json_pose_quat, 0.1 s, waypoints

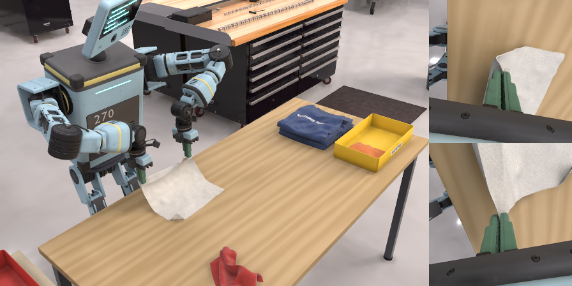R 319 -63 124, 7 0 -100, 100 1 7, 3. L 320 188 127, 9 1 -100, 100 1 9, 2. Base. Camera 1522 -909 1138, -59 62 -51, 73 68 -2
{"right": {"position": [0.319, -0.063, 0.124], "rotation": [0.028, 0.702, 0.711, 0.025], "gripper": 0.003}, "left": {"position": [0.320, 0.188, 0.127], "rotation": [0.030, 0.703, 0.710, 0.034], "gripper": 0.002}, "base": [0.000, 0.000, 0.000]}

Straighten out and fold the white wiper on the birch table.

{"right": {"position": [0.333, -0.064, 0.124], "gripper": 0.004}, "left": {"position": [0.335, 0.187, 0.127], "rotation": [0.007, 0.703, 0.711, 0.013], "gripper": 0.003}}
